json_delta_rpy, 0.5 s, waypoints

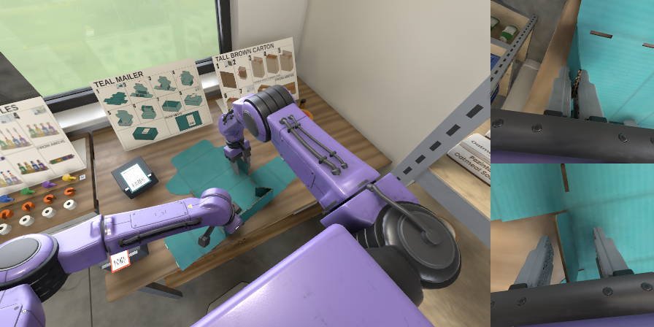R 542 -291 21, -26 -4 -96, -15 99 0, 52. L 343 -140 58, 5 -24 -97, 98 18 0, 11. Base. Head -32 54. Camera 112 -39 743, 49 -31 -81, -53 -85 0

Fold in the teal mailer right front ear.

{"right": {"position": {"x": -0.6, "y": 0.1, "z": -0.7}, "grip": 0.12}, "left": {"position": {"x": 0.2, "y": 0.1, "z": -0.7}, "rotation": {"roll": 0.3, "pitch": 0.4, "yaw": 0.0}, "grip": 0.00}}
